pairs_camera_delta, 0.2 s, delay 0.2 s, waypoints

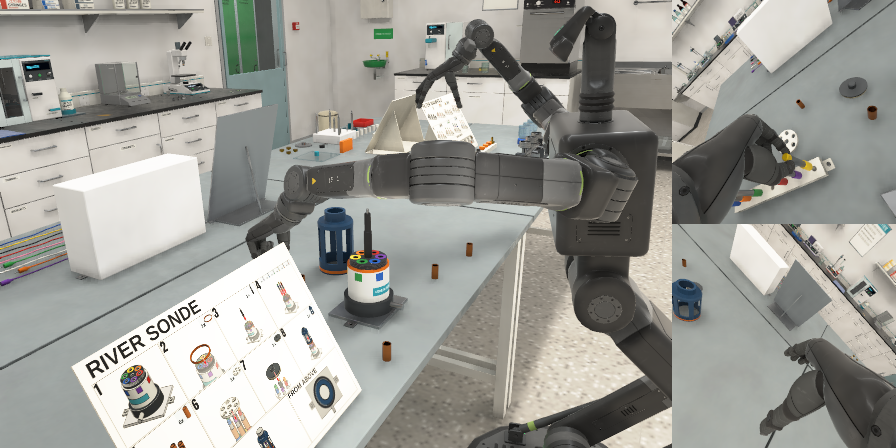R 307 -355 1636, 3 94 34, -96 -6 28, 96, tips 15 -12 123, 21 106 124, 4 106 125, -13 107 122, -28 104 102. L -133 90 1167, 4 94 35, 90 13 -43, 1, tips 15 -35 125, 16 -58 126, 7 -45 64, -10 -41 58, -21 -41 52. Base. Camera 626, -3 -94 -34

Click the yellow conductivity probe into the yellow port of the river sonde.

R: position x=+1 y=+0 z=+0 rotation rx=+0.2 ry=+0.1 rz=+0.0 | L: position x=+29 y=-25 z=+3 rotation rx=+0.2 ry=+10.0 rz=+3.6 grip=-1 thumb thumb_x=+1 thumb_y=-8 thumb_z=-2 index index_x=+1 index_y=+7 index_z=-2 middle middle_x=+0 middle_y=+1 middle_z=+0 ring ring_x=+1 ring_y=+0 ring_z=+0 little little_x=+0 little_y=+1 little_z=+1 | base forward=+0 left=+1 turn_left=+0.0
